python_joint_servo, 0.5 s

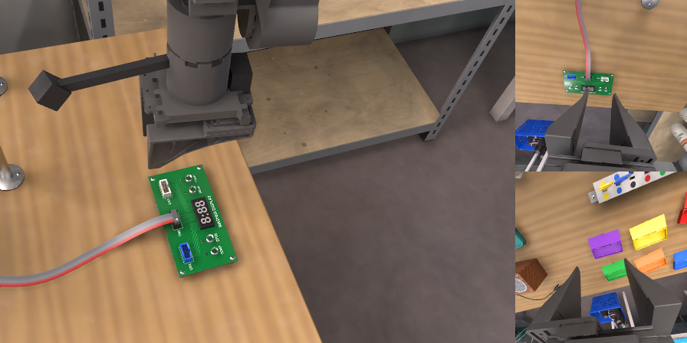R joints 0 22 76 80 90 1, 396 -297 127, 3 1 -100, 1 100 1, 75. L joints 1 27 71 83 89 0, 401 294 124, -2 -1 -100, 0 100 -1, 40. Camera 370 -71 632, 22 52 -83, 97 -22 12
right.servo_j([0.004, 0.391, 1.325, 1.391, 1.564, 0.011])
right.gripper.move(0.075)
left.servo_j([0.009, 0.464, 1.242, 1.452, 1.556, 0.004])
left.gripper.move(0.040)

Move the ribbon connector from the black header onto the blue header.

left.servo_j([0.065, 0.523, 1.369, 1.249, 1.569, 0.166])
left.gripper.move(0.029)
